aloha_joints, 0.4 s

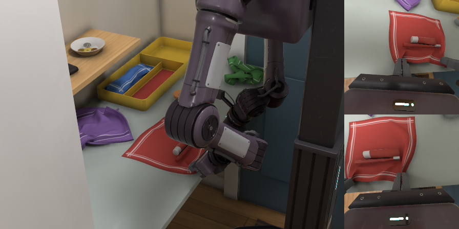R joints 18 20 -119 84 60 -61 64, 224 -39 17, 57 0 -82, 0 -100 -1, 2. L joints 3 37 -104 87 60 -27 56, 219 112 21, 69 -19 -70, -14 -98 13, 2. Torso joints 886. Base. Camera -323 1167 995, 42 -72 -55, -88 -48 -3
[0.049, 0.641, -1.815, 1.510, 1.055, -0.466, 0.972, 0.02, 0.313, 0.349, -2.084, 1.459, 1.047, -1.064, 1.124, 0.02, 0.886, 0.000, 0.000, 0.000]

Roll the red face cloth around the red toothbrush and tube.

[0.151, 0.777, -1.773, 1.751, 0.782, -0.660, 1.070, 0.04, 0.295, 0.507, -1.840, 1.680, 0.659, -1.113, 1.204, 0.04, 0.886, 0.000, 0.000, 0.000]
